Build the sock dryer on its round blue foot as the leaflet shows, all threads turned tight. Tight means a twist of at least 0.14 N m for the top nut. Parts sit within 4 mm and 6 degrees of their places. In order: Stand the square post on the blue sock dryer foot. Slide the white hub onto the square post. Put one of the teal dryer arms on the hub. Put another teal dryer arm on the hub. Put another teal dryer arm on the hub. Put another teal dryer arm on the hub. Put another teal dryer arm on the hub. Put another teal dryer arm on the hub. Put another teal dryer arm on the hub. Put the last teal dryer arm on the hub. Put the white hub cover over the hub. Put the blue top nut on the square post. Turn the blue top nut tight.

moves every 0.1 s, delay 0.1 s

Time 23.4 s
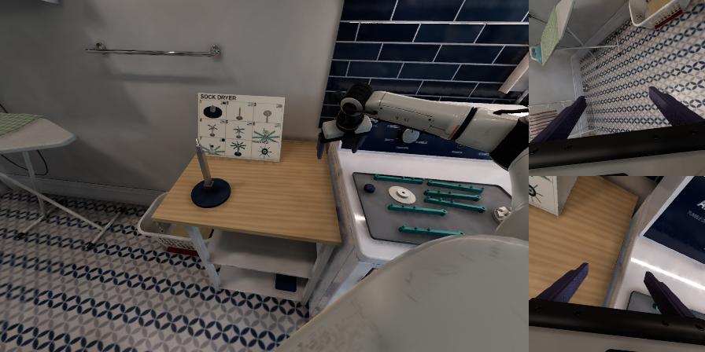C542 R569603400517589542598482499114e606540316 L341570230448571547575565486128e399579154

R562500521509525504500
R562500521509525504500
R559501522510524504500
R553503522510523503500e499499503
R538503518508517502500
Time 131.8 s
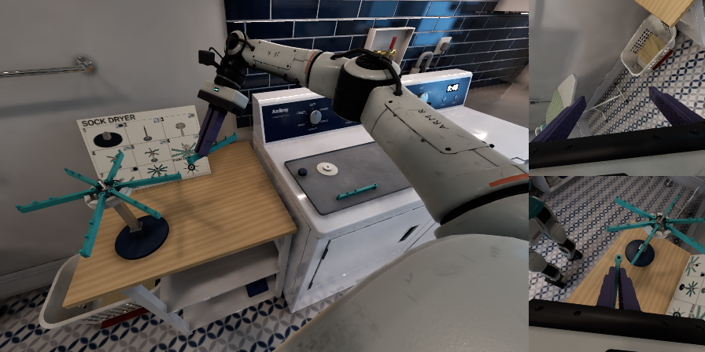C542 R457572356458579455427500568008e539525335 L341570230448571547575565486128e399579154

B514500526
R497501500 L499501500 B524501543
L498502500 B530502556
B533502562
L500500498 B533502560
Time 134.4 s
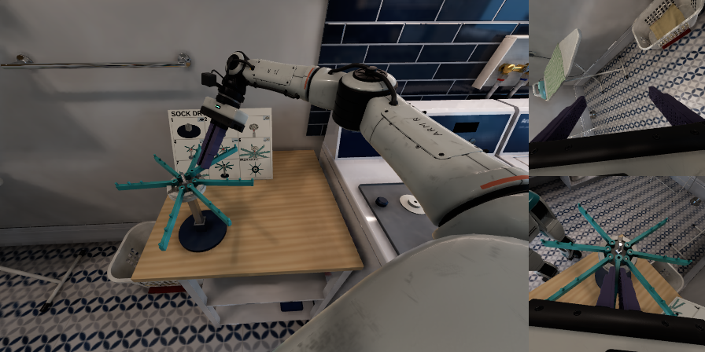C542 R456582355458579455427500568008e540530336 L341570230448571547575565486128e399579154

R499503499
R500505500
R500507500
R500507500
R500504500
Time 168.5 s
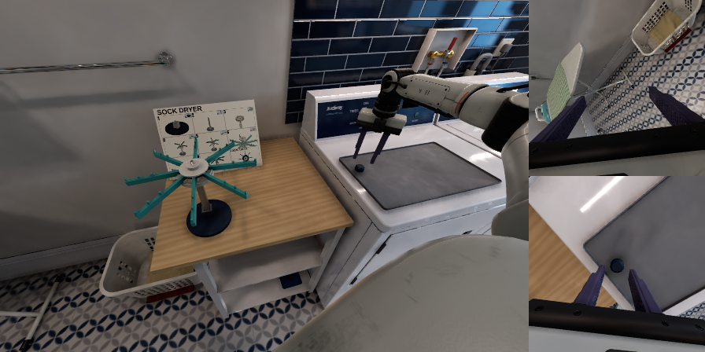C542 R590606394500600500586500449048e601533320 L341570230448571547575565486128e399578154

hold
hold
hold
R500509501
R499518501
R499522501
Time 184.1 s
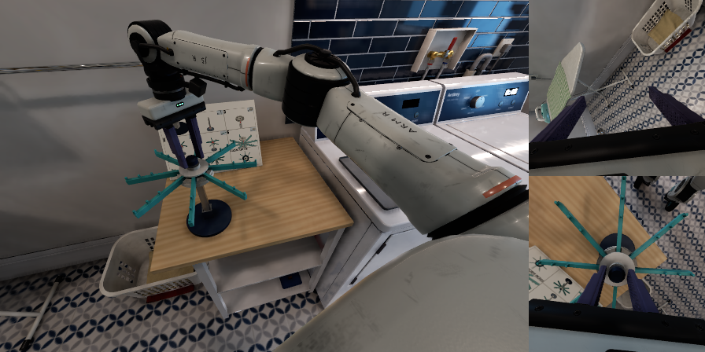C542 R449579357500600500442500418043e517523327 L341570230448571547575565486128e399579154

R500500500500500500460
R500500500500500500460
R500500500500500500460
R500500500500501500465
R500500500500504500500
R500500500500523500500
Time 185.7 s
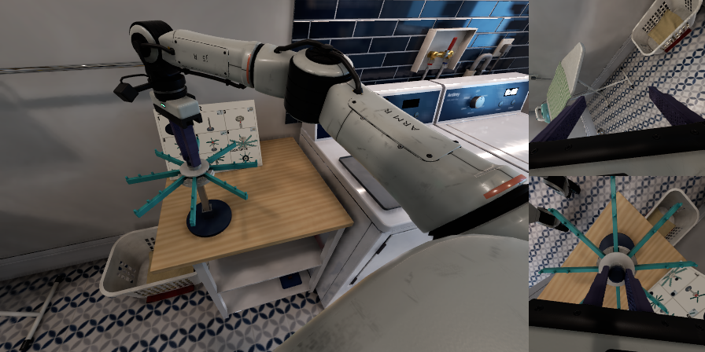C542 R449579357500600500442500582032e517521326 L341570230448571547575565486128e399579154

R501500500500554500500
R501500499500554500500
R501500500500554499500
R500500500500554499500
R500500500500554500500e498494499
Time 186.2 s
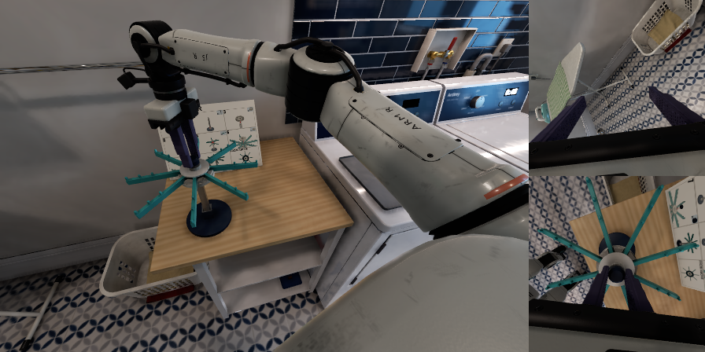C542 R449579357500600500531501595032e517521326 L341570230448571547575565486128e399579154

R500500500500554500500
R500500499501554499500
R500500500501554499500
R501500500500554499500
R501500500500554500500
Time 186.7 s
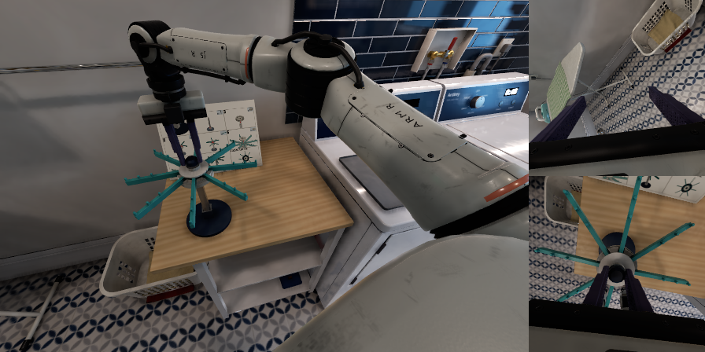C542 R449580357500600500598500521032e517519326 L341570230448571547575565486128e399579154

R501500500500554499500
R501500500500554499500
R501500500500554499500
R501500500500554499500
R500500500500554499500
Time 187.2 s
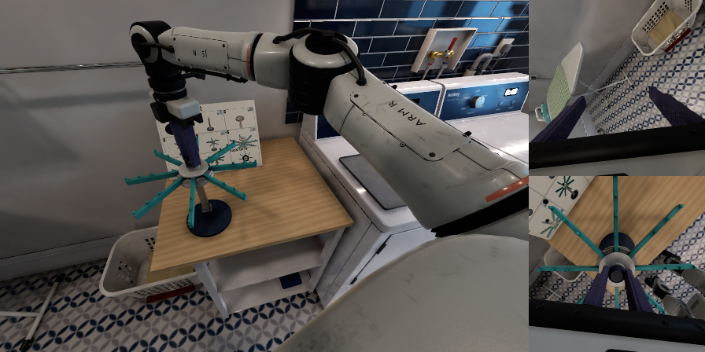C542 R449580357499600500568500427032e518517326 L341570230448571547575565486128e399578154

R500500499500554499500
R500500499500550499500
R500500500500531500500
R500500500500511500500
hold
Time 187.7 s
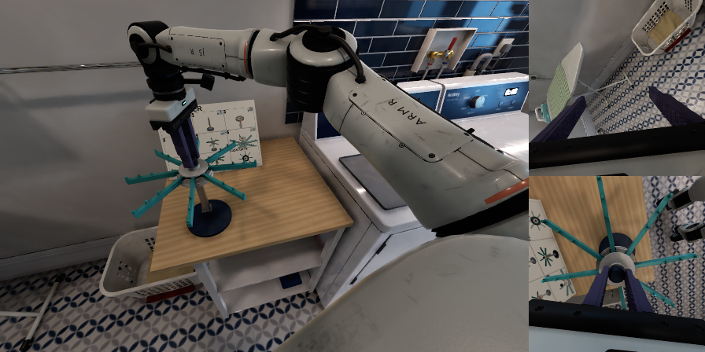C542 R449580357500600500486500401032e517516325 L341570230448571547575565486128e399579154

hold
R501500500500500500511
hold
R500500500
hold
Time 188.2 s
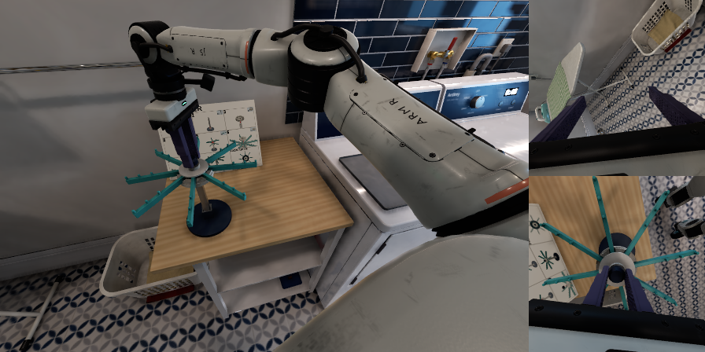C542 R449580357500600500484500401032e517516325 L341570230448571547575565486128e399579154

hold
hold
R500500500500496500500
R500500500500477500500
R500500500500456500500
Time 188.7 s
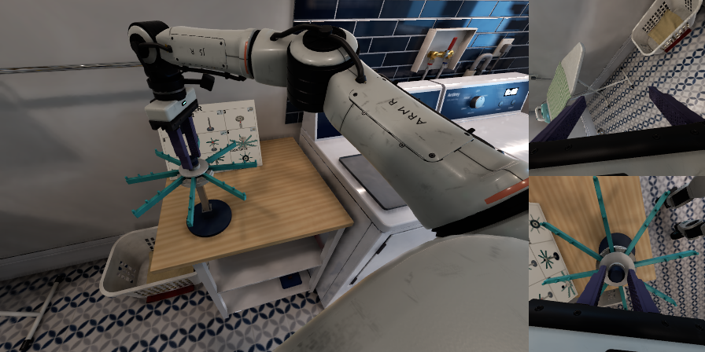C542 R449580357500600500487500401043e517516325 L341570230448571547575565486128e399578154

R500500500500447500500
R500500500500446500500
R500500500500446500500
R500500501500446500500
R500500500500446500500
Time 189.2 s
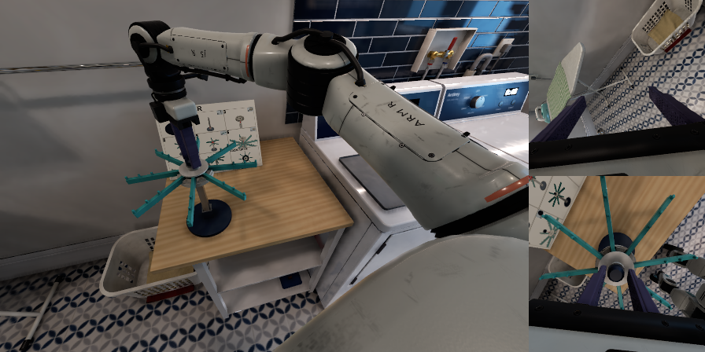C542 R449580357500600500573500432043e517518326 L341570230448571547575565486128e399579154

R500500500500446500500
R500500500500446500500
R499500500500446500500
R500500500501446500500
R500500500500446500500
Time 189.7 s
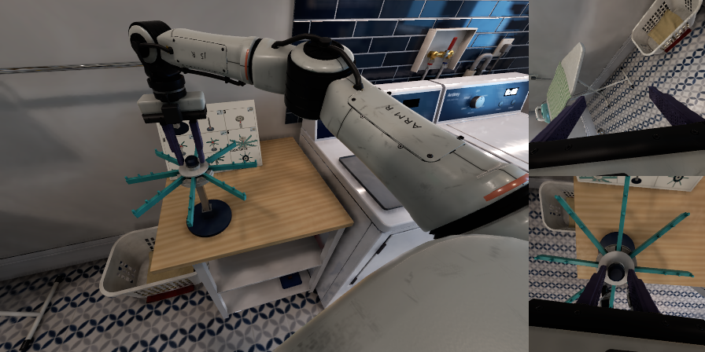C542 R449580357500600500592500538043e517520326 L341570230448571547575565486128e399579154

R500500500500446500500
R500500500500446500500
R500500500500446500500
R500500500500446500500
R500500500500446500500
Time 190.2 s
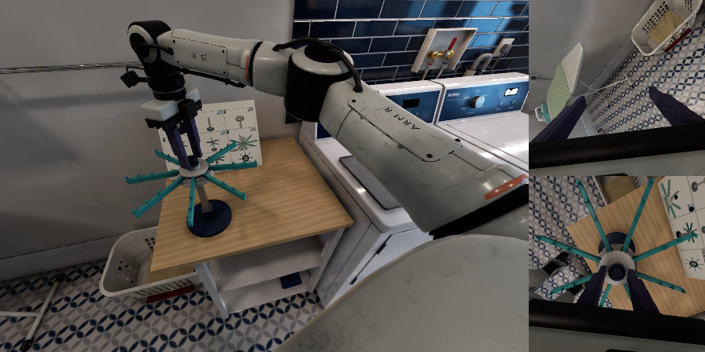C542 R449579357500600500524500597043e517521326 L341570230448571547575565486128e399578154

R500500500500446500500
R500500500500446500500
R500500500500446500500
R500500500500446500500
R500500500500446499500
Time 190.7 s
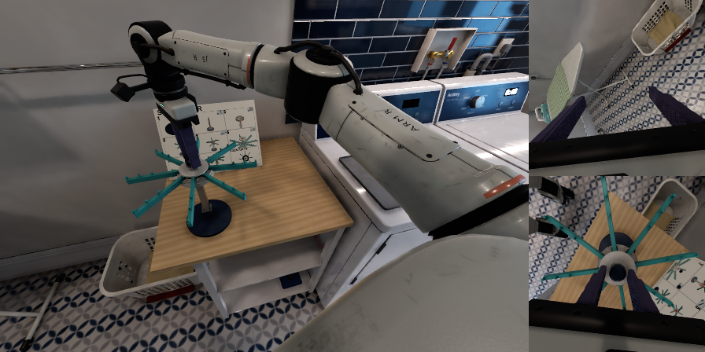C542 R449579357500600500422500562043e518522327 L341570230448571547575565486128e399578154

R500500500500446499500
R500501500500445500500
R500501500500445500500
R500500500500446500500
R500500499500446500500
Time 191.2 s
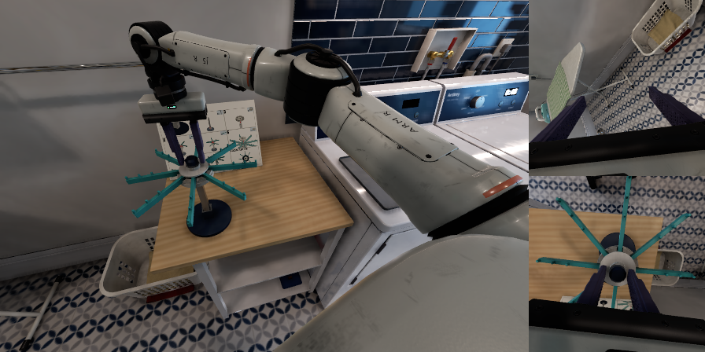C542 R449580357500600500407500463043e517523327 L341570230448571547575565486128e399578154

R500500500500450499500
R500500501500469499500
hold
R500500500500499500500
R500500500500500500460
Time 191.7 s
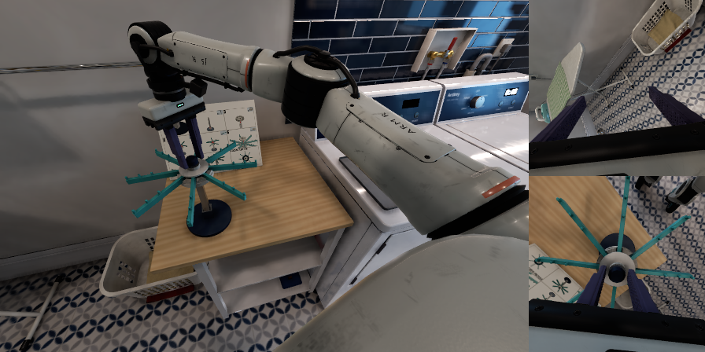C542 R449580357500600500443500418043e517523327 L341570230448571547575565486128e399579154

R500500500500500500460
R500500500500501500460
hold
R500499500500500500490
R500499500500500500490
R500499500500504500490
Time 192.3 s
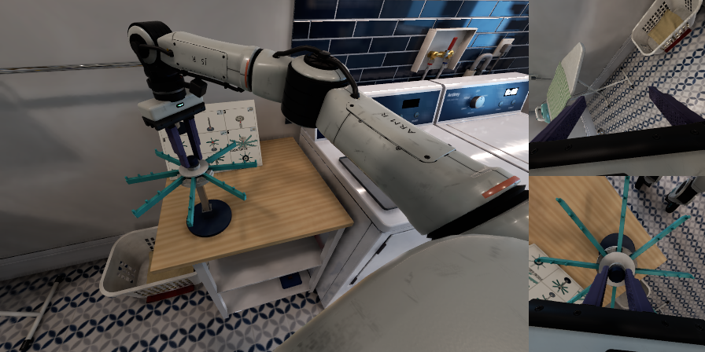C542 R449580357500600500443500418033e517523327 L341570230448571547575565486128e399579154

R500500500500523500500e502496499
R500500500500543500500
R500500500500552500500
R501500500500554500500
R501500500500554500500
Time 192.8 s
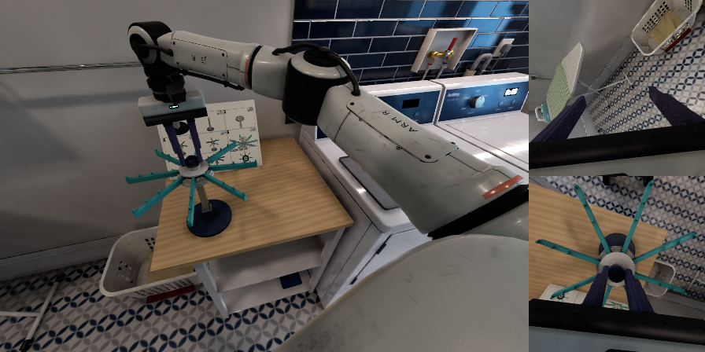C542 R449580357500600499402500480033e517522327 L341570230448571547575565486128e399578154

R501500500500554500500
R501500500501554499500
R501500500500554499500
R501500500500554499500
R501500500500554499500
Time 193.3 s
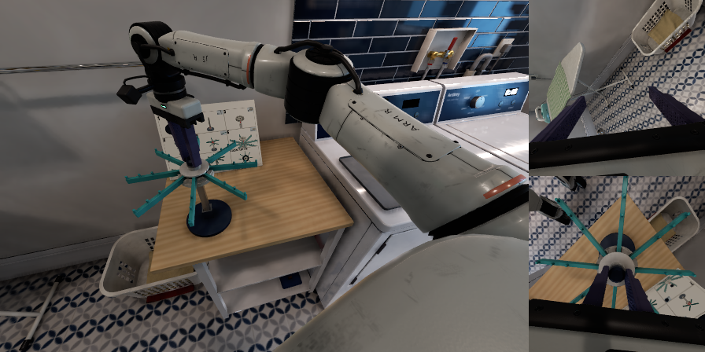C542 R449580357500600500425500567033e518522327 L341570230448571547575565486128e399578154

R500500500500554499500
R500500500500554500500
R500500500500554500500
R500500500500554500500
R500500500500554500500
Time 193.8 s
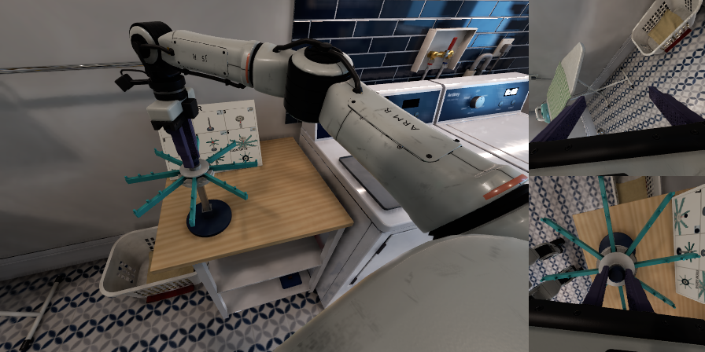C542 R449580357500600499519501598033e517521326 L341570230448571547575565486128e399579154

R500500500501554500500
R500500500501555499500e500493497
R501500500500555499500
R501500500500554499500
R501500500500554499500
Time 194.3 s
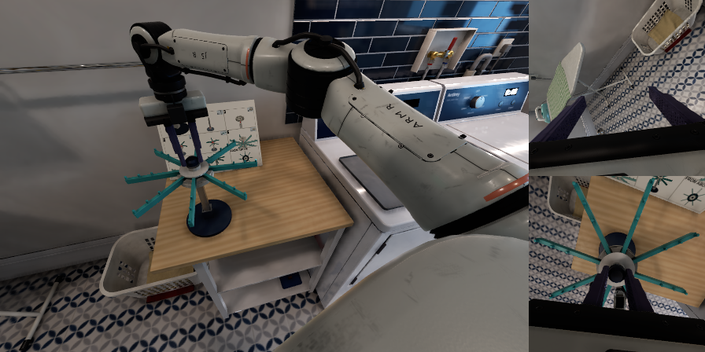C542 R449580357499600499595501532033e517519326 L341570230448571547575565486128e399579154

R501500500500554499500
R501500500500554499500
R501500500500554499500
R501500499500554499500
R501500499500554499500
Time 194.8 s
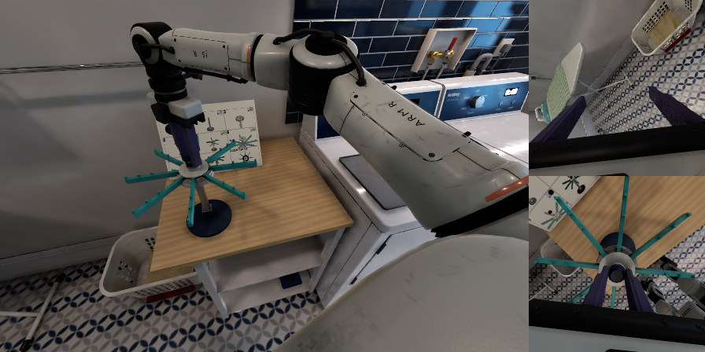C542 R449580357499600500569501427033e518517326 L341570230448571547575565486128e399579154

R501500500500554499500
R500500500499554499500
R500500500499550499500
R500500499500531499500
R501500499500511500500
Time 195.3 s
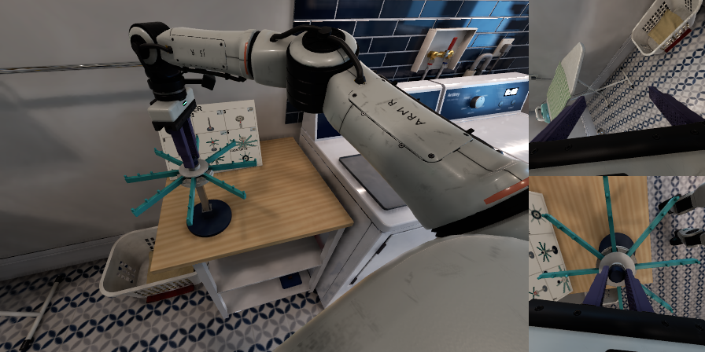C542 R449580357500600500490500401033e517517325 L341570230448571547575565486128e399579154

hold
hold
R500500500500500500510
hold
hold
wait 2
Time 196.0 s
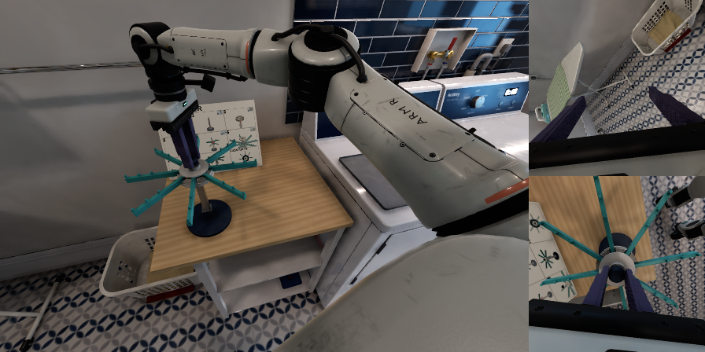C542 R449580357500600500486500401043e518516325 L341570230448571547575565486128e399579154

hold
R500500500500499500500
R500500500500483499500
R500500500500461499500
R500500500499449500500
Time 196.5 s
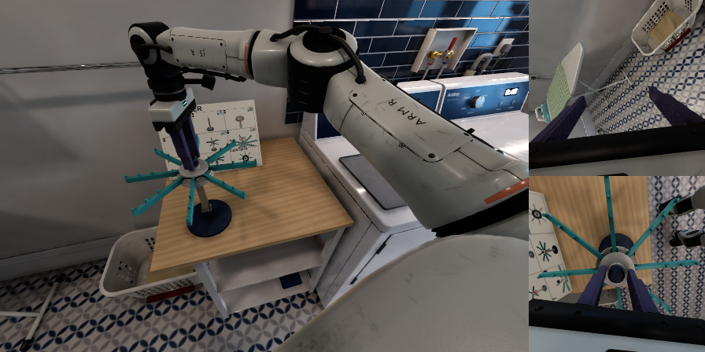C542 R449580357500600500505500400043e517516325 L341570230448571547575565486128e399579154

R500500500500447500500
R500500500500446500500
R500500500500446500500
R500500500500446500500
R500500500500446500500
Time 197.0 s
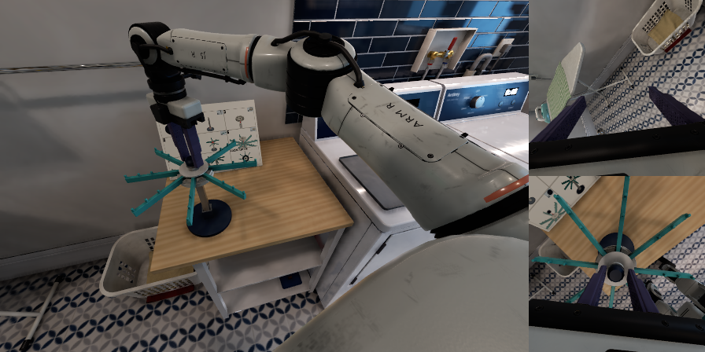C542 R449580357500600500588500453043e517518326 L341570230448571547575565486128e399579154

R500500500500446500500
R499500500500446500500
R499500500500446500500
R500500500500446500500
R500500500500446500500
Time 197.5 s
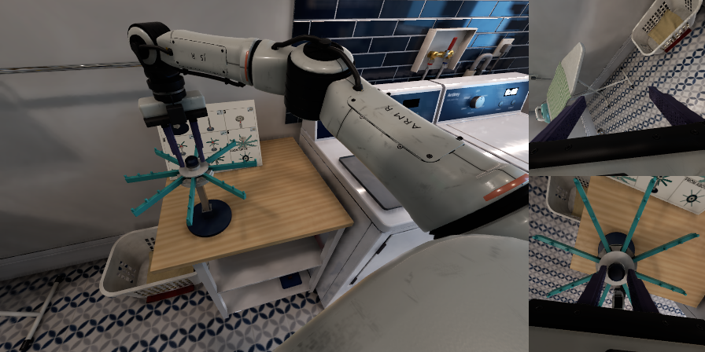C542 R449580357500600500585500552043e517520326 L341570230448571547575565486128e399579154

R500500500500446500500
R500500500499446500500
R500500500499446500500
R500500500500446500500
R500500500500446500500
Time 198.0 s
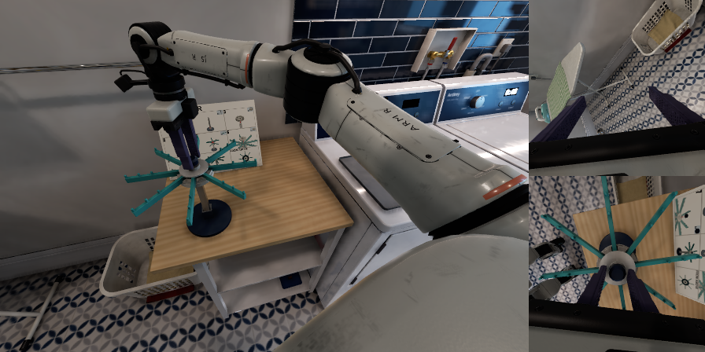C542 R449580357500600500498500600043e517521326 L341570230448571547575565486128e399579154

R500500500500446500500
R500500500500446500500
R500500500500446500500
R500500500500446500500
R500500500500446500500
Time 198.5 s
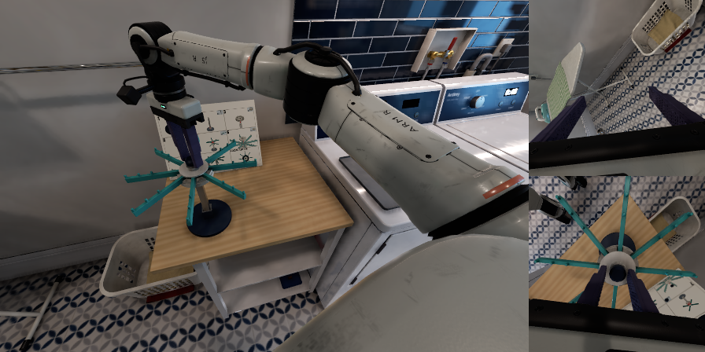C542 R449580357500600500408500540043e517522327 L341570230448571547575565486128e399579154

R500500500500446500500
R500500500500446500500
R500500500500446500500
R500500500500446499500
R500500500500447499500
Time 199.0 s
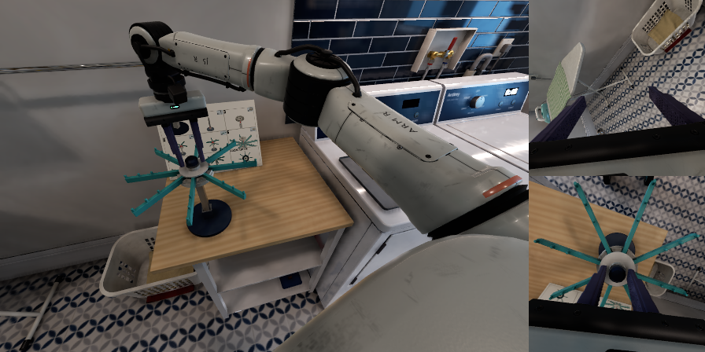C542 R449580357500600500414500450043e517523327 L341570230448571547575565486128e399579154

R500500500500463500500
R500500500500485500500
hold
R500500500500500500460
R500500500500500500460
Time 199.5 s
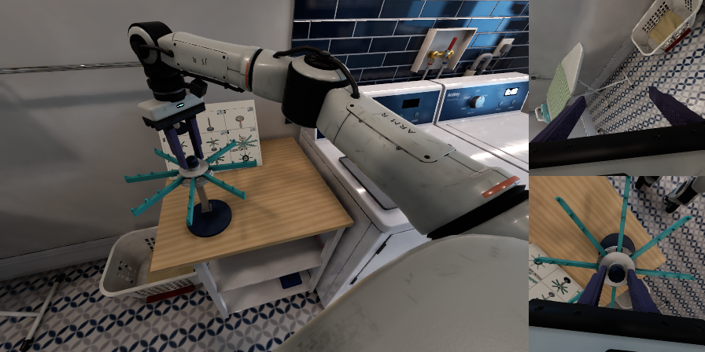C542 R449580357500600500444500417043e517523327 L341570230448571547575565486128e399579154

R500500500500500500460
hold
R500500500500500500490
R500500500500500500490
R500500500500501500490
R500500500500516500500
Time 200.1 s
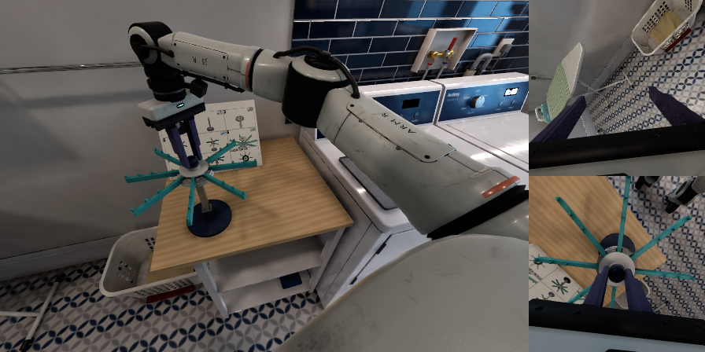C542 R449580357500600500444500417031e517523327 L341570230448571547575565486128e399579154

R500500500500538500500
R500500500500550500500e501494499
R500500501500552500500
R501500501500553500500
R501500500501553500500
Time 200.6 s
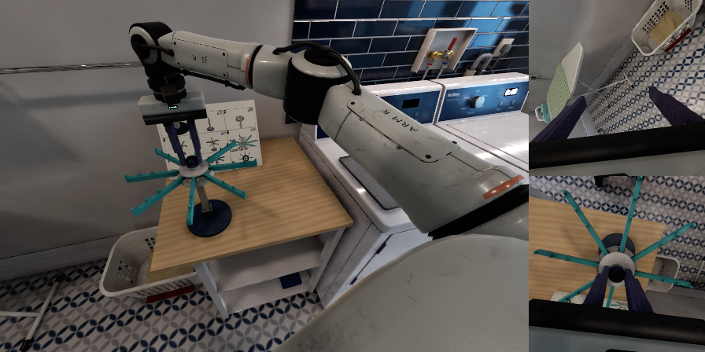C542 R449580357500600499400500492031e517522327 L341570230448571547575565486128e399579154

R501500500501553499500
R501500501500553499500
R501500501500553499500
R501501500500553499500
R501501500500553499500
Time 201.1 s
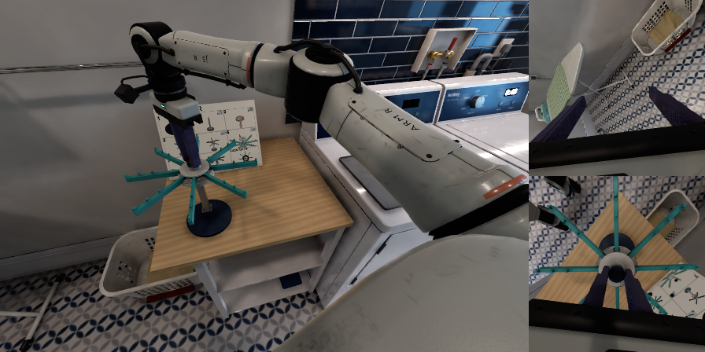C542 R449580357499600500433500574031e517521327 L341570230448571547575565486128e399579154

R501501500500553499500
R501501500500553499500
R501501499500552499500
R501501499500552500500
R500501499500553500500
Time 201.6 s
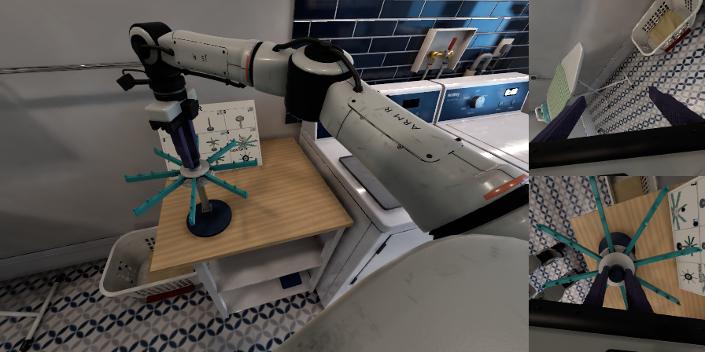C542 R449580357500600500527500596031e517521326 L341570230448571547575565486128e399579154

R500501500500553500500
R500501500500553500500
R500501500500553500500
R500501500500553499500
R500501500500553499500
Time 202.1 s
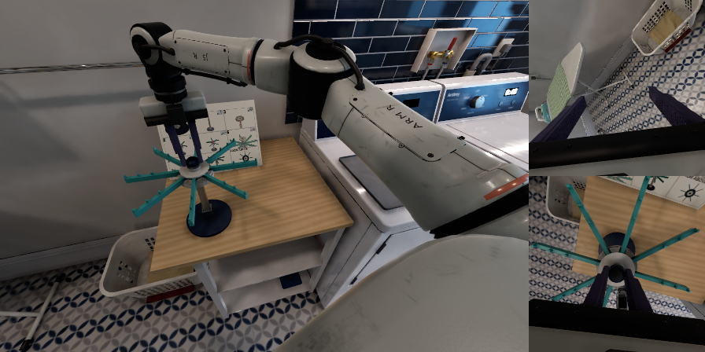C542 R449580357499600500596501528031e518520326 L341570230448571547575565486128e399579154

R500501500500553499500
R501501500500553499500
R501501500500552499500
R501501500500537499500
R500501500500516499500
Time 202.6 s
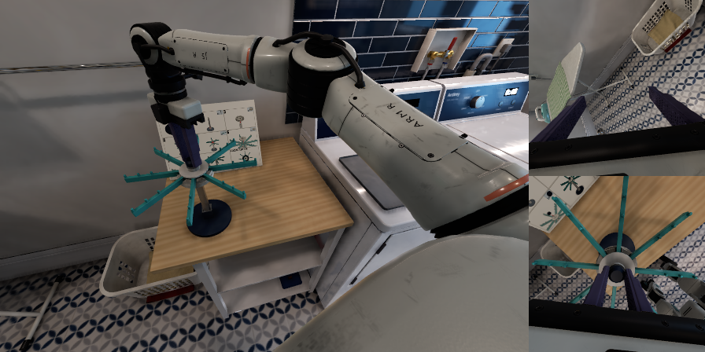C542 R449580357500600500577500437032e518519326 L341570230448571547575565486128e399579154

hold
hold
R500501499500520500500
R500501499500540500500e500495499
R500501499500546500500
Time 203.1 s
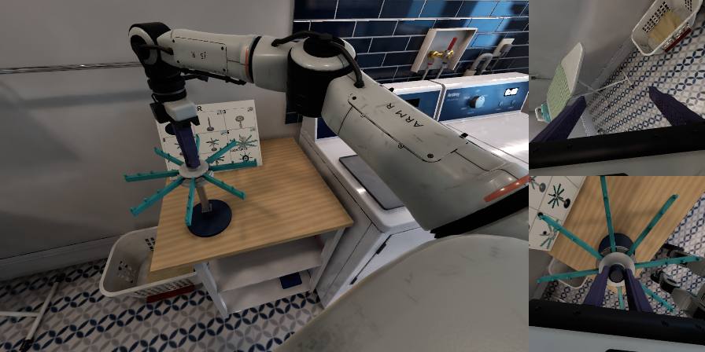C542 R449580357500600500558500418032e517518326 L341570230448571547575565486128e399579154

R500501499500543500500
R500501500500528500500
hold
hold
hold
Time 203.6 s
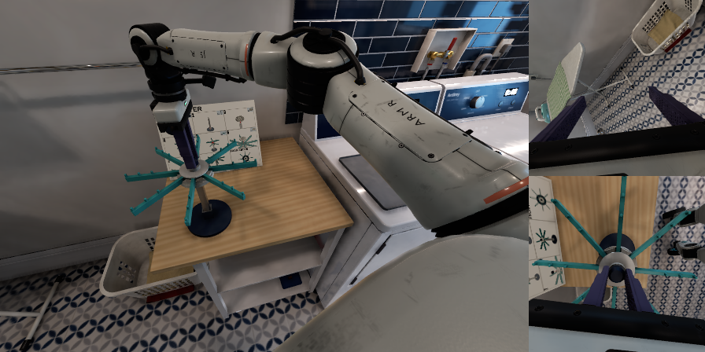C542 R449580357500600500512500401032e517517325 L341570230448571547575565486128e399579154

R500501500500500500500
R500501500500498500500
R500501500500497500500
R500501500500496500500
hold
hold
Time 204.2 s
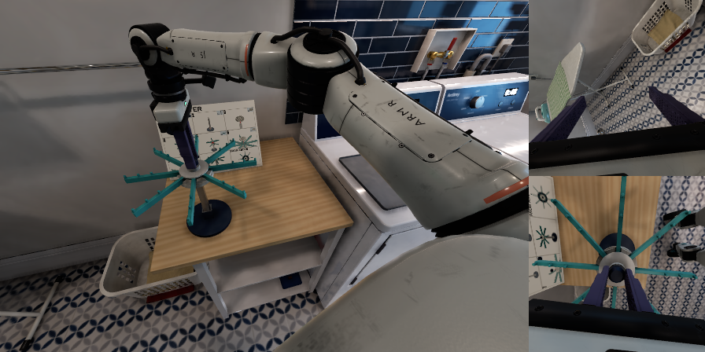C542 R449580357500600500516500401032e517517325 L341570230448571547575565486128e399579154

R500501500499499500528
hold
hold
R500500500500499500500
hold
